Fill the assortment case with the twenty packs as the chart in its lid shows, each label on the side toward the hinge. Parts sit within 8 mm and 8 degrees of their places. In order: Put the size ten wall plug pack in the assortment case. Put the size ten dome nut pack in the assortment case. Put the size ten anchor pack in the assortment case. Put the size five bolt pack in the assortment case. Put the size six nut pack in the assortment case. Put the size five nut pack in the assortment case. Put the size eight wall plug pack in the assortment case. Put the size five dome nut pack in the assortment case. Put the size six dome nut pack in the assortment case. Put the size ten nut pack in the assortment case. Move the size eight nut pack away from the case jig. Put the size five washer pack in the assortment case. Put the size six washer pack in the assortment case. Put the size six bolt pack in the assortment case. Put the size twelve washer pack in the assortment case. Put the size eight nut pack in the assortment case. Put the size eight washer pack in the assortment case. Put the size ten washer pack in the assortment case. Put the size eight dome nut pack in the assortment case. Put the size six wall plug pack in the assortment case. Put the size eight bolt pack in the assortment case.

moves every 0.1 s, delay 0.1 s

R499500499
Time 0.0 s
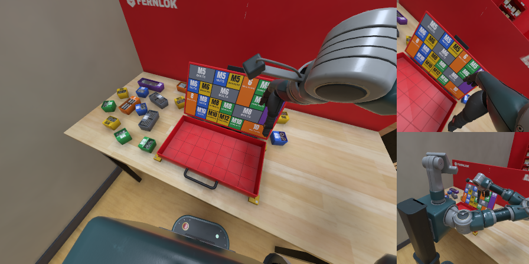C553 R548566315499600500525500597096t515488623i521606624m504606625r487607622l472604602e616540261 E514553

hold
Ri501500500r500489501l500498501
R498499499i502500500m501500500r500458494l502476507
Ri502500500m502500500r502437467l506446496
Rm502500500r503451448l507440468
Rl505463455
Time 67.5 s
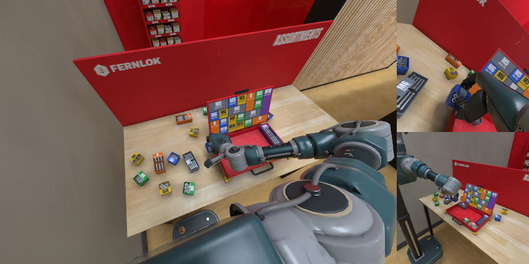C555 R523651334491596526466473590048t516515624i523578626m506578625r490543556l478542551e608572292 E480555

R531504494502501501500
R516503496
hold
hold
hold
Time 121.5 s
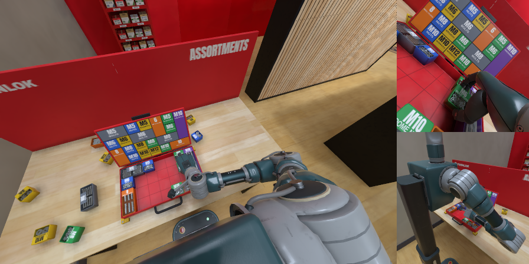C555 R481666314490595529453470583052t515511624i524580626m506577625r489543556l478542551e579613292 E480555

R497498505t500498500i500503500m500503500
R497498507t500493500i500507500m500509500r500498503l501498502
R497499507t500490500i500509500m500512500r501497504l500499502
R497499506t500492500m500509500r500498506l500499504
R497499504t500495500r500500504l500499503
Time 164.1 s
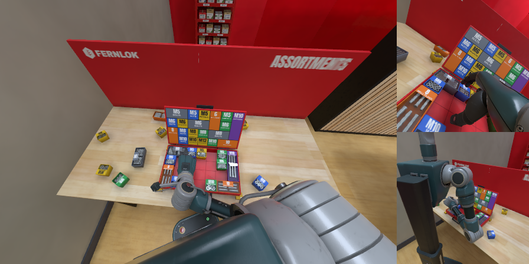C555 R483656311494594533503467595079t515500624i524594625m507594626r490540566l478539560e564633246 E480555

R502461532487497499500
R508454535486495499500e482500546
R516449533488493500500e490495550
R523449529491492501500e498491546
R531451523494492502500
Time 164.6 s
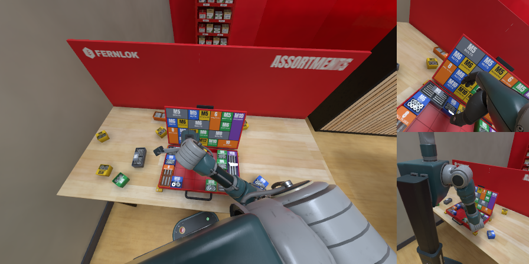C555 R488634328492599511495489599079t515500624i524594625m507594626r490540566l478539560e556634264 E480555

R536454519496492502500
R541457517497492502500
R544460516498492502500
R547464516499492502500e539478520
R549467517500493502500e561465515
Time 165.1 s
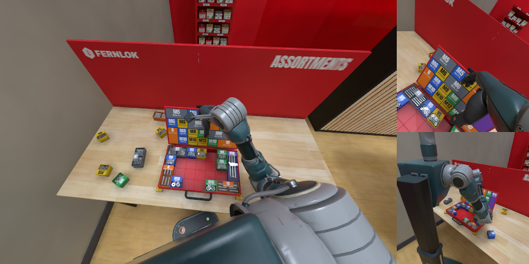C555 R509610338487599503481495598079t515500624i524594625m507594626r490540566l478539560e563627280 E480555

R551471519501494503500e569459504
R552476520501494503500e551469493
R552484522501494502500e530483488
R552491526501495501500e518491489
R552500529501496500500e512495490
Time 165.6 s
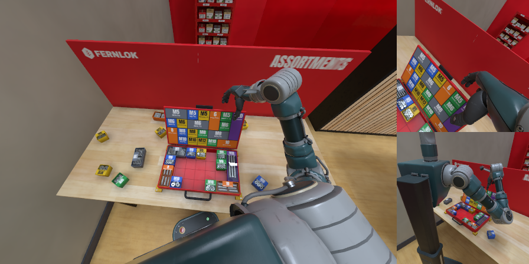C555 R537598350482598502470492595079t515500624i524594625m507594626r490540566l478539560e589611282 E480555

R551507531501497500500
R547518531501497500500
R543527531
R536537529500498499500
R528545527499497498500
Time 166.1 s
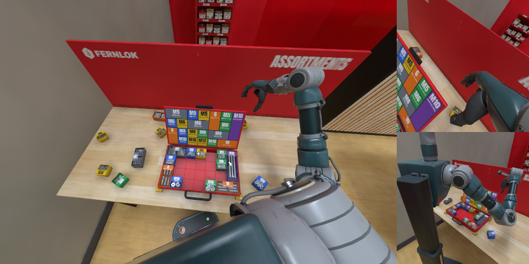C555 R563606367481598502465491593079t515500624i524594625m507594626r490540566l478539560e593609279 E480555

R520552524498497498500
R514556521497497498500
R509559518497498498500
R505560516497498498500
R503561514
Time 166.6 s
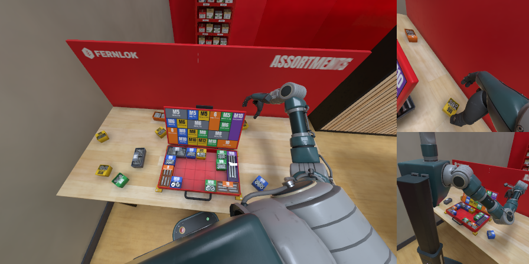C555 R573635379483598496460497592079t515500624i524594625m507594626r490540566l478539560e590610281 E480555

R502559512499499499500
R501549508499499499500
R500534505
R499518502500500499500
hold
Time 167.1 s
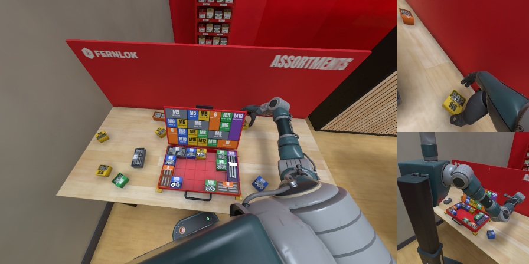C555 R575661384484598492458500591079t515500624i524594625m507594626r490540566l478539560e584613285 E480555

hold
hold
hold
hold
R499511497t500505500i500494500m500495500
R499521496499499500500t500511500i500488500m500489500
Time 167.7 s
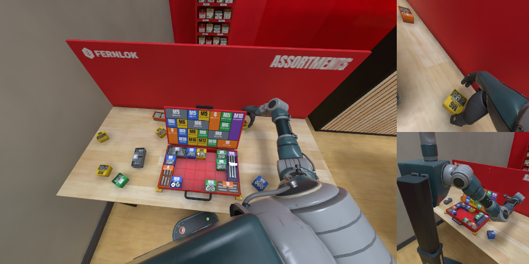C555 R575661384485599493458500591079t515500624i524594625m507594626r490540566l478539560e583613286 E480555

R499520496t500511500i500487500m500488500
R499511498t500511500i500488500m500488500
Rt500510500i500488500m500488500
Rt500499500i499500500
Rt501505500i499498500m500500499l501500499
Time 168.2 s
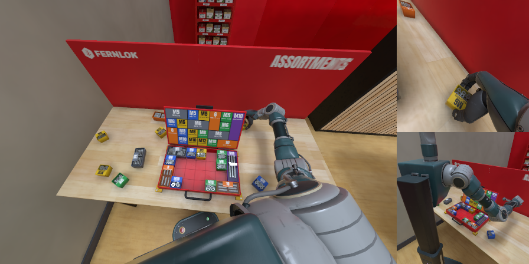C555 R574669384484598492457501590051t514511625i525578626m507576626r490540566l478539560e581615286 E480555

Rt502514498i499495499m500499498r500500497l501500497
Rt502520498i499491499m499497498
R500499499t501517498m499495499r500500497l501500497
Rt501519497i499487498m500490498r500500497l500500498
Rl500500498
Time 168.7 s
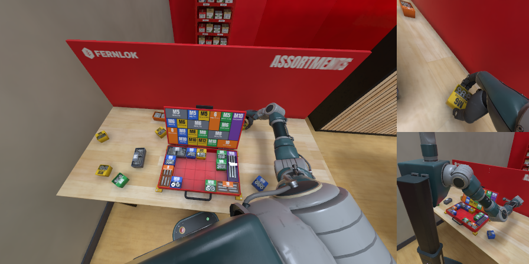C555 R575669384485598491457501590049t515514624i523579625m506577625r491540562l479539556e581615286 E480555

Rm500491498r500500497l500500498
R499497498r500500497l500501498
R499484497
R500468496r499501498l500501498
R504455488501497499500
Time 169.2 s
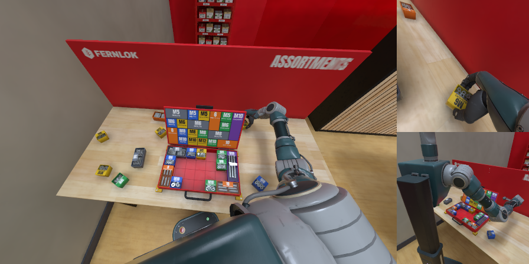C555 R574665383485598491457501590049t515513624i524579625m507576625r491540558l479540553e582614285 E480555

R508451477500492498500e520492487
R513461463499484497500r500501499l500501499
R515474454497476496500
R513483454496470496500
R508487459496467496500r500502499l500500499
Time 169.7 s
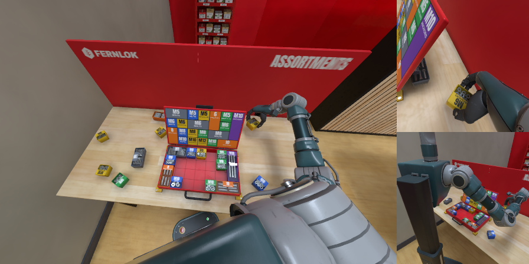C555 R581646367493599487435505576049t514513624i524578625m507576625r490541557l478542552e593610277 E480555

R503490461497466495500
R499491460498466495500
R495493458499467494500
R492496456500467494500
R487498455500466495500e514488483
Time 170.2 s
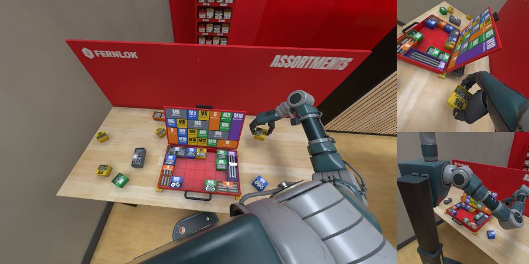C555 R582641346513598486405516525049t514513624i524578625m507576625r490543556l478542551e602603271 E480555

R482499456500466495500e517483483
R475500458501467495500e514484486
R469501459501467496500e514480492
R460502462500466497500e511481502
R453503466500466497500
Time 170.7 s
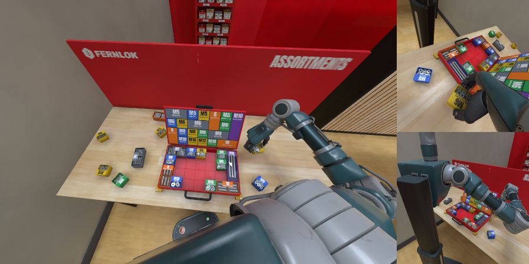C555 R570642325527596501409526466049t514513624i524578625m507576625r490543556l478542551e609595263 E480555

R446503473500468497500
R442503479499471498500e481515532
R440503484499473498500e468529535
R438504488499475498500e462526542
R438504491499477497500e460515549
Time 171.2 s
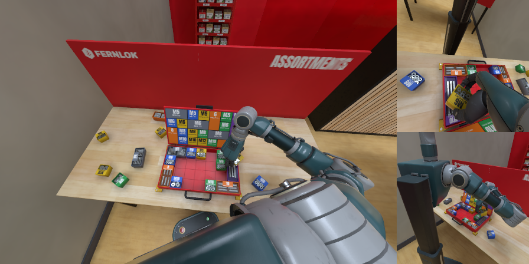C555 R541644314528595515442529424049t514513624i524578625m507576625r490543556l478542551e603599277 E480555

R439504493499478497500e457507551
R439505495499480498500e453502549
R440507497499481498500e449497548
R440508498499482498500e446491546
R440509500500483498500e443485543
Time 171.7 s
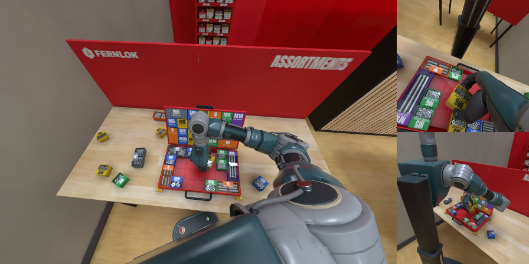C555 R509647312526593524477530407049t514513624i524578625m507576625r490543556l478542551e578603303 E480555

R441511502500484499500e441484535
R444512504500486500500e442488525
R454510504500489500500t503520497e452494514
R468507503500492500500
R484504501
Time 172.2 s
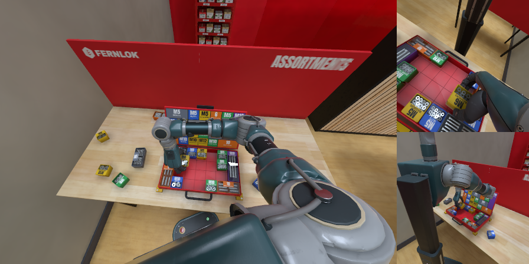C555 R481653315522593530502530405049t515513624i524579625m507576625r490543556l478542551e548597319 E480555

R495501500
R499499499
hold
hold
hold
hold
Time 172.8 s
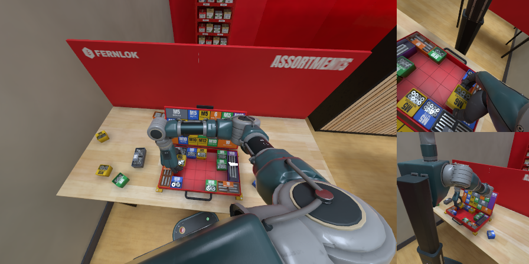C555 R478654315521593530504530405049t515513624i524579625m507576625r490543556l478542551e543598319 E480555

hold
R500500498
hold
R499499498
hold
R499503499501498500500
R499510500501497499500m499493499
R498516500501497499500
R498521500
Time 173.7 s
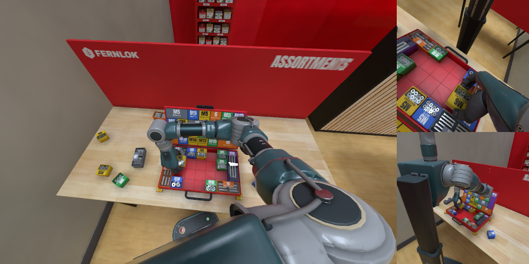C555 R478657316521593532506531405049t515513624i524579625m506576625r490543556l478542551e542598319 E480555

R498521501
R496517502500500500500
R496511502
R497507501
R498504499
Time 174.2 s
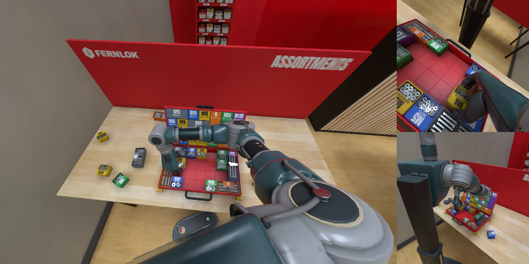C555 R477666317521592532507531405049t515513624i524579625m506576625r490543556l478542551e540601317 E480555

hold
hold
R500499499t501520497
hold
R500500500t500510499i500494499m500496499
R500499501500501500500t501500500i500499500m500499500
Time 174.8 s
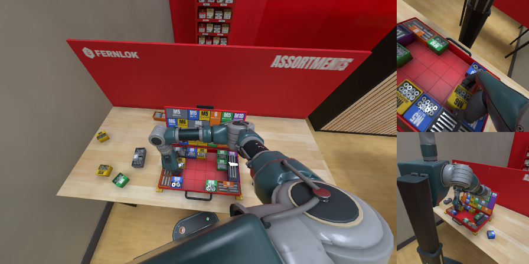C555 R477667317521592532507531405049t515513624i524579625m506576625r490543556l478542551e539602317 E480555

R500499501500503500500t501499500i500501500m500501500
R501499502500505500500t501499500i500502500m500502500
R502499503500506499500t500498500i500502500m500502500
R503498506500507500500t500497500i500503500m500503500
R503498508500507500500t500492500i500508500m500510500r500499504l500499503
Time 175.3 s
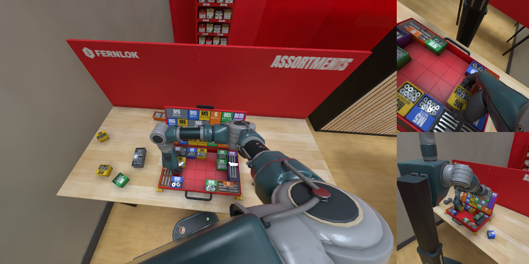C555 R478666318523592530501531405054t515511624i524581625m506579626r490543556l478542551e540602317 E480555

R503498508500507500500t500491500i500509500m500513500
R501499507500505500500t500494500i500507500r500498507l501498506
R500499505t500498500m500504500
R500499503501501500500r500501503l500500503
R500498501r500500502l500500502
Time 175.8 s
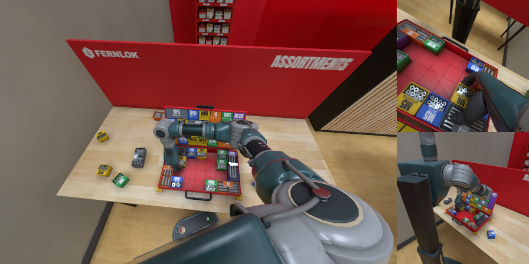C555 R479666323526593527492530405075t515502624i524591625m506592626r490541563l478539557e542601317 E480555

R499494499r500500502
R499488497m500498499r500499502
R494485497499504501500l501500501
R486485499498511502500
R474488501496519503500
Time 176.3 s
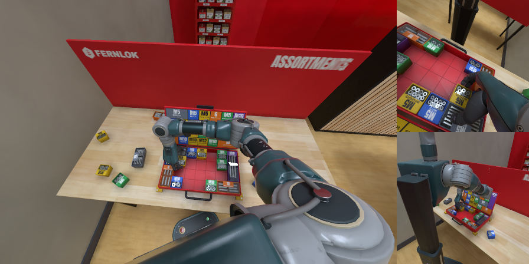C555 R478662323526593527489531405075t515502624i524592625m506592625r490541566l478539559e542600318 E480555

R461493503495526505500
R453497503496530507500
R451499503497531508500m500500501
R452500503498531509500
R453500503499531509500
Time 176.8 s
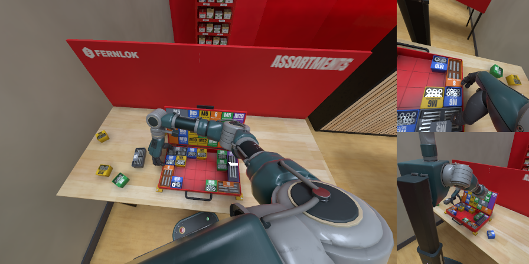C555 R458658324525597508445521419074t515502624i524592625m506591625r490541566l479539559e533602316 E480555

R453500503500530509500e487507493
R453500503501530509500e488507493
R453500503502531509500e488509490
R453502502503531509500e486510487
R460505501504528508500
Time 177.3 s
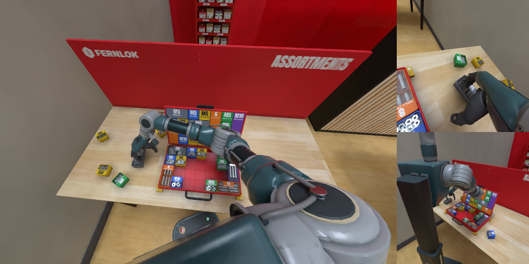C555 R433658326511599497408509462074t515502624i524592625m506591626r490541566l479539559e525606312 E480555

R471508500504522506500
R483508499503513504500
R492504499502506502500
hold
hold
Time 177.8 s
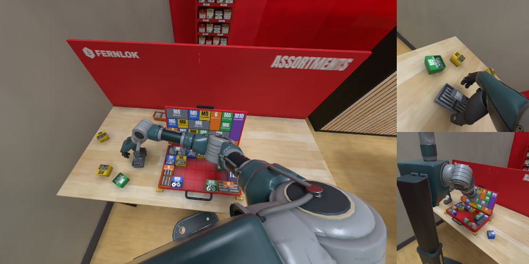C555 R419662327501600500400501495074t515502624i524592625m506591626r490541566l479539559e521610307 E480555

hold
hold
hold
R501500499
hold
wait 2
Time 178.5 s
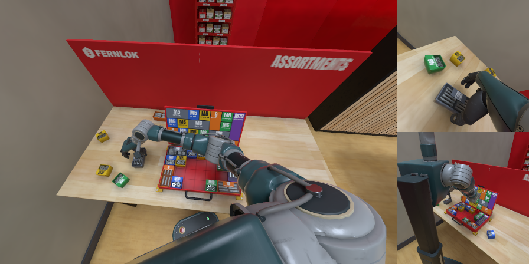C555 R420662327501600500400501495074t515502624i524592625m506591626r490541566l479539559e521611307 E480555

R500511500t500505500i500494500m500495500
R501520501t500511500i500489500m500489500
R501519501t500511500i500488500m500488500
R500511500t500511500i500488500m500488500
Rt500510500i500488500m500488500
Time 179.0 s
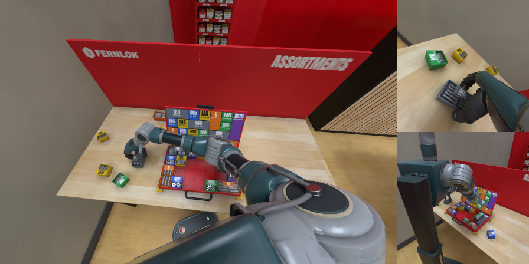C555 R420668328501600500400501495055t515511625i524581625m506581626r490541566l479539559e520612305 E480555

Rt500502500i500499500m500498499
Rt501512498i499497499m500496498r500500498l500500499
Rt502523496i499493498m500492497r500500497l500500497
R500501499t502525495i499489498m500489497
Rt502525495i499486498m500486496r500500497l501500497
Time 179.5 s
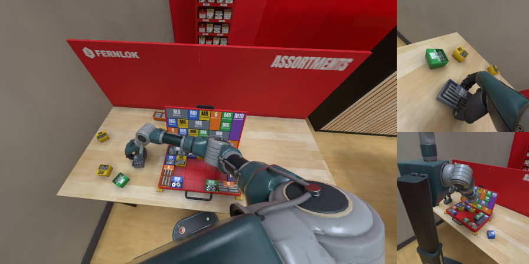C555 R420669328501600500400501495049t515514624i524578625m506578625r490541564l479539558e520612305 E480555

Rr500500497
R500498499500501500500t502525495l501501498
R501485499500504500500m499487497r500500497l500500498
R504470498500508501500
R516459495501518504500r500501497l500500498
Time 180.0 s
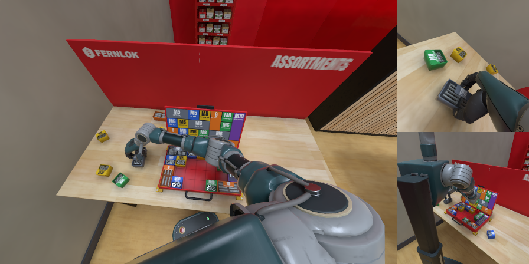C555 R421666328501600500400501499048t515514624i524577625m506577625r491540560l479540554e521612305 E480555

R533460492501528506500
R549472490502533506500
R557487489502534506500r499501499l500501499
R559497489503535506500
R559499489504535505500
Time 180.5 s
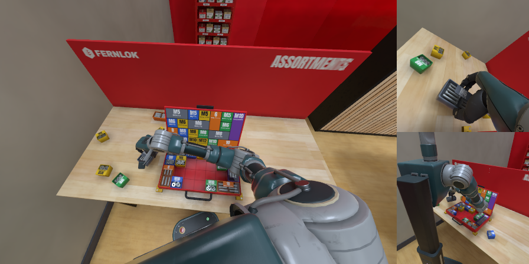C555 R442652324491599505414490550048t515514624i524577625m506577625r490542557l479540552e544621298 E480555

R559500488504534504500r500501499l500501499
R559500488505534503500
R559501488506534502500
R559501488506534502500e526506452
R559501488506535501500e522502456
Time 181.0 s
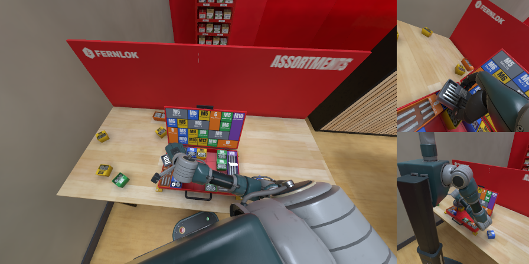C555 R474652319491598520460478589048t515514624i524577625m506577625r490543556l478542551e565629271 E480555

R557502490506534500500
R546504491505527499500
R532506493504520499500
R516505496502511498500
R504503498500504498500
